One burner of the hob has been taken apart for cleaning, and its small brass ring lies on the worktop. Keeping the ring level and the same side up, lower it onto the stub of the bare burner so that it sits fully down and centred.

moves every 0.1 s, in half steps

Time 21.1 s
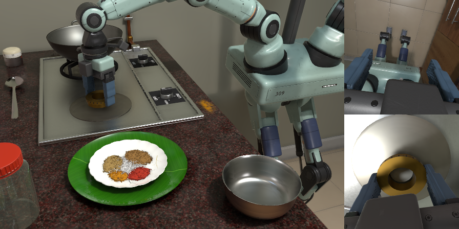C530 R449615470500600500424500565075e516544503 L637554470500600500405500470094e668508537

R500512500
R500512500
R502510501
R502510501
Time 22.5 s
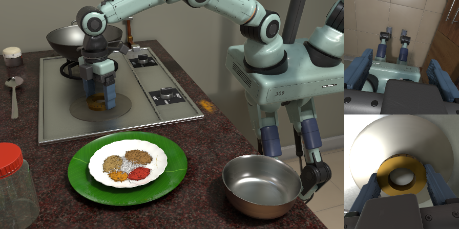C530 R449618470500600500424500565075e516544502 L637554470500600500405500470094e668508537

R500500500500500500519
hold
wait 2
R500496500
R500482500
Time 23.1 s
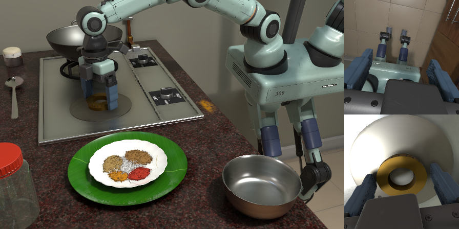C530 R449618470500600500424500565094e516544502 L637554470500600500405500470094e668508537

R500462500
R500438500
R500422500
R500412500
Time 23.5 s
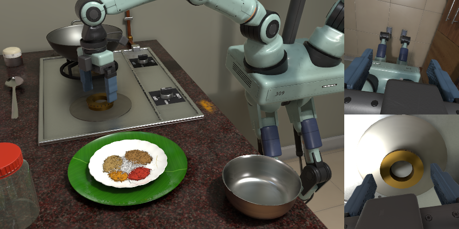C530 R449610470500600500424500565094e516542503 L637554470500600500405500470094e668508537

R499416502
R499426502
R500442500
hold
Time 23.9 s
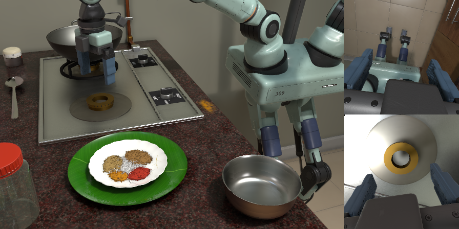C530 R449597470500600500424500565094e516541504 L637554470500600500405500470094e668508537

hold
R500496500
hold
hold
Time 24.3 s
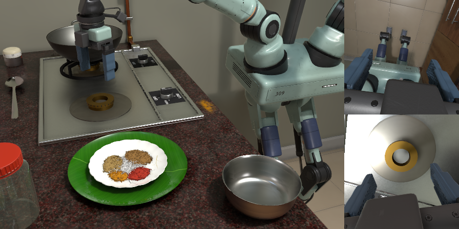C530 R449595470500600500424500565094e516541504 L637554470500600500405500470094e668508537

hold
hold
hold
hold
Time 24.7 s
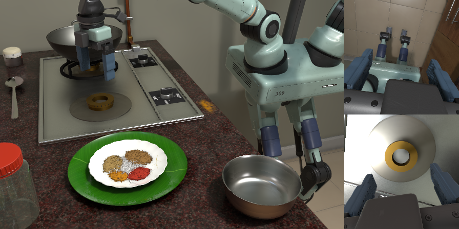C530 R449595470500600500424500565094e516541504 L637554470500600500405500470094e668508537

hold
hold
hold
hold
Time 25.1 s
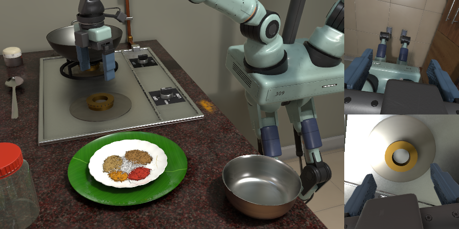C530 R449595470500600500424500565094e516541504 L637554470500600500405500470094e668508537

done
